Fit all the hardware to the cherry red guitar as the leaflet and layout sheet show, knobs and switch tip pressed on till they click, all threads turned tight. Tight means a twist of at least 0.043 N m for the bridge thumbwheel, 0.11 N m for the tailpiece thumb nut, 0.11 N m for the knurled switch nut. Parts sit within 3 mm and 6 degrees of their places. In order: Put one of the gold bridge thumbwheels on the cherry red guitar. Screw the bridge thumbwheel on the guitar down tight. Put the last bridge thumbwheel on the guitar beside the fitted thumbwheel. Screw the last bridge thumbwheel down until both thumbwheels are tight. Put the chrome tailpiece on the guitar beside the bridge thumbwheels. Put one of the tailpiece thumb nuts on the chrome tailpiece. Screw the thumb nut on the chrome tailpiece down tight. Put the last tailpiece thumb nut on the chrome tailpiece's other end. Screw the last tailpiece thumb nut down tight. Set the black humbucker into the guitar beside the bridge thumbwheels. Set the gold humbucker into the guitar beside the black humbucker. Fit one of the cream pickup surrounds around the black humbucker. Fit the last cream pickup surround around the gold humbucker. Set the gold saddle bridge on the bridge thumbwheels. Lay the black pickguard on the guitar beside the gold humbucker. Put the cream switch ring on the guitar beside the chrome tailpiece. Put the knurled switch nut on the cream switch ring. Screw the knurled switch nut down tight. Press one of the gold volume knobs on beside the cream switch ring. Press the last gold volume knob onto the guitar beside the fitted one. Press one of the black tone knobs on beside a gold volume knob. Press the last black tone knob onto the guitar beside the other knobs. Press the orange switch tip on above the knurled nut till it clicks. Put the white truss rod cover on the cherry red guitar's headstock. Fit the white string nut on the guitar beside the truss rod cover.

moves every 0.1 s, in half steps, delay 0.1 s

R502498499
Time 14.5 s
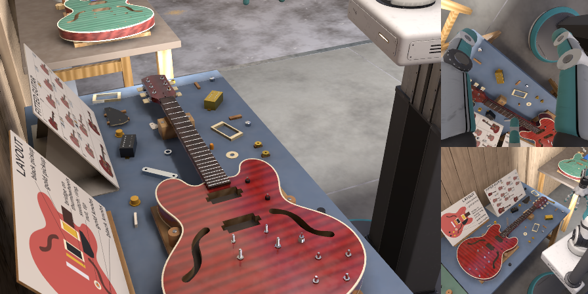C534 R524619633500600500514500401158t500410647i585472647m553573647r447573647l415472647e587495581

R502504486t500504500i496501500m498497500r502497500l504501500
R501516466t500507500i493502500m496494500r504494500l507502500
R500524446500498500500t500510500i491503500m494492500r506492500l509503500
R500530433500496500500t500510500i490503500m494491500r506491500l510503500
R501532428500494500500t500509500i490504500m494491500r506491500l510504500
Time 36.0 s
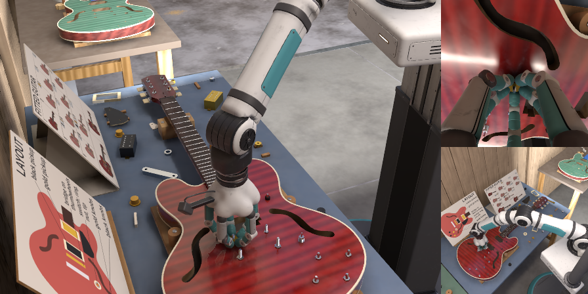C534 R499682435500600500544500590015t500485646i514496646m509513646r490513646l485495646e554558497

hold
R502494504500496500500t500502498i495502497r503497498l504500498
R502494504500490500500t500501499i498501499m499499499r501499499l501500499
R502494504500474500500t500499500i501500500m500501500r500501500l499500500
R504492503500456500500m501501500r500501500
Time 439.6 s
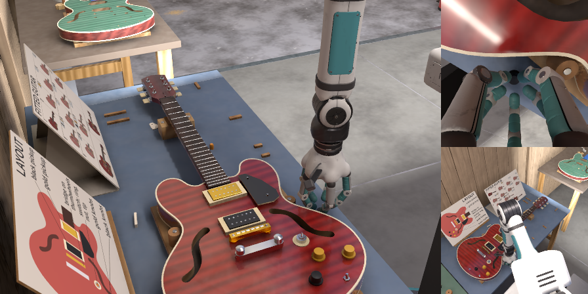C534 R550692470500600500490500599028t500478646i521493646m513517646r487518646l479493646e562527471

R501524502
R503512501500500500500
hold
hold
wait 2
R500500500
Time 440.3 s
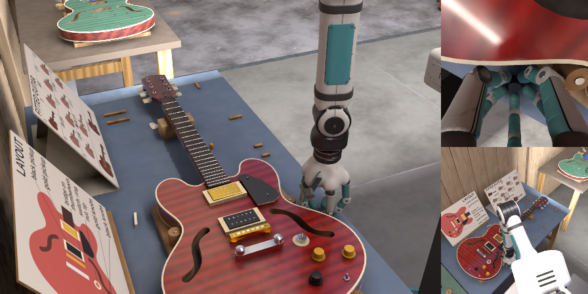C534 R550696470500600500490500599028t500478646i521493646m513517646r487518646l479493646e558532471

hold
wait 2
Rt500503500i497501500m498498500r502497500l502501500
Rt500504500i496501500m497497500r503496500l504501500
Rt500505500m497496500
Rt500505500i496501500m497496500r503496500l504501500
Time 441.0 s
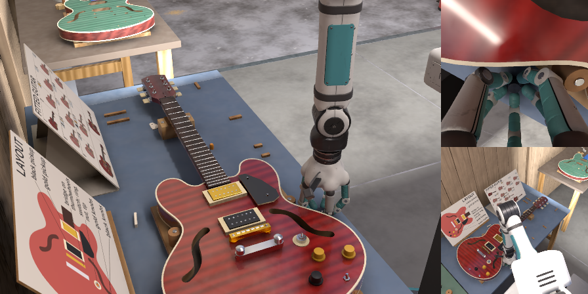C534 R550696470500600500490500599022t500481646i518494646m511516647r489515647l481494646e558532470

Rt500504500i496502500m497496500r503496500l504502500
Rt500499500i496502500l504502500
Rt500501499i499501499m499498499r501498499l501500499
Rt500505497i495501497m496495496r504494496l505501497
Rt500509496i490503494m494491494r507491493l509503494
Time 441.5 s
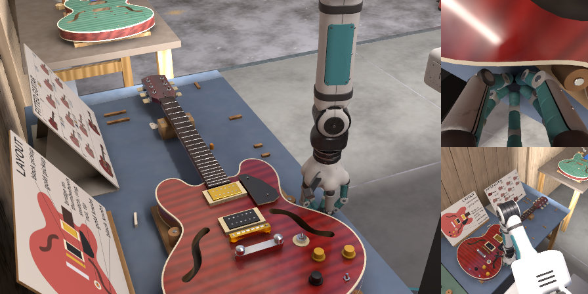C534 R550696470500600500490500599017t500483647i516495647m510513647r490513647l484494647e558532470

Rt500510495i488504493m493490493r508490492l511504493
Rr507490493l511504494
Rl510503495
Rm493491494
hold
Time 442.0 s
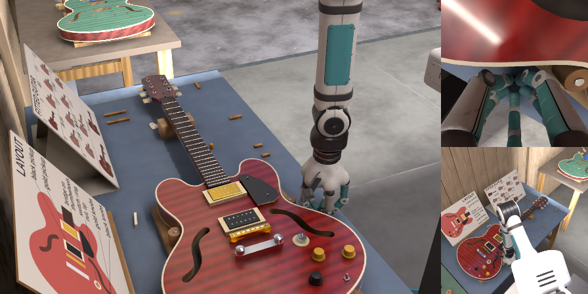C534 R550696470500600500490500599015t500484646i515495646m509512646r491512646l485495646e558532470

hold
R502482499
R502462499
R501438493500496500500
R503422480500494500500
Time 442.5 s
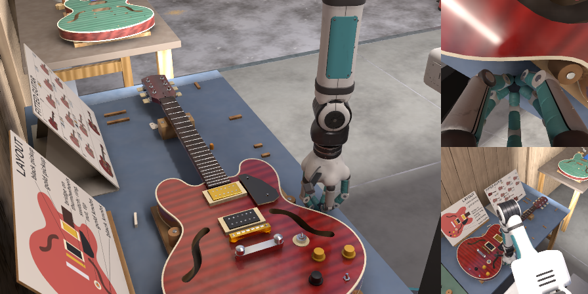C534 R550691470500600500489500599015t500484646i515495646m509512646r491512646l485495646e560529470

R502418454500490500500
R501428426500486500500
R500446403500484500500
R501466392500484500500
R501482387499484498500
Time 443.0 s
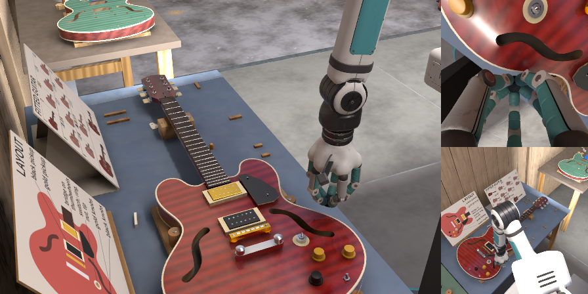C534 R551673452499600501478499598015t500484646i515495646m509512646r491512646l485495646e575513460

R500494386499484498500
R500500384497484499500
R500502386498484501500
R500504394498486501500
R501506410497488499500
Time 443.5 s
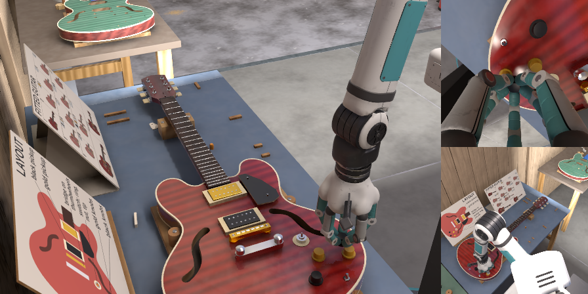C534 R551672421499600501464499593015t500484646i515495646m509512646r491512646l485495646e581513441

R501512435497492499500
R501514462
R501510484
hold
hold
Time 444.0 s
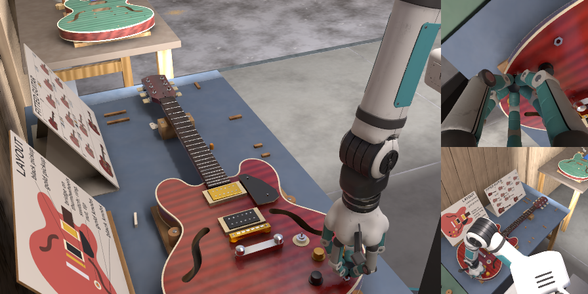C534 R551675408500600500460500592015t500484646i515495646m509512646r491512646l485495646e582518432

hold
hold
Ri489503494r506491494l511502494
hold
R502498504
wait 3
R501504502
R501508502
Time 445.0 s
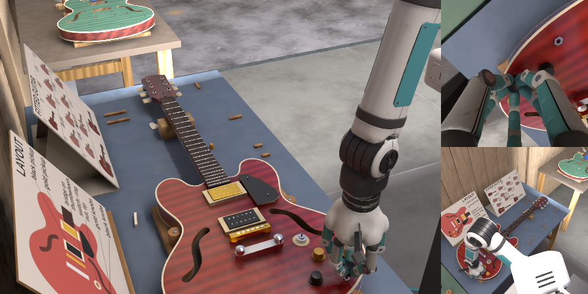C534 R551675408500600500460500592015t500484646i514495646m509512646r491512646l485494646e582518432

R500510504
R500508504
R501510502
R501510502500500500500
R501510502
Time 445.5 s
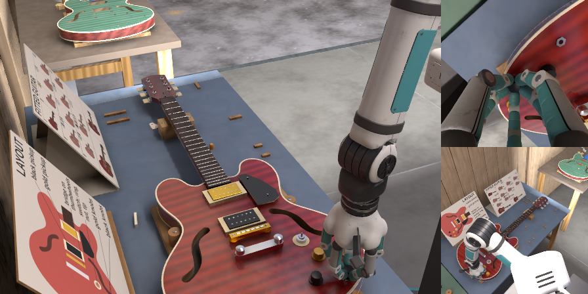C534 R551678409500600500460500592015t500484646i514495646m509512646r491512646l485494646e580520431

R501510502
R501510502
R501510502
R501514502
R501518502
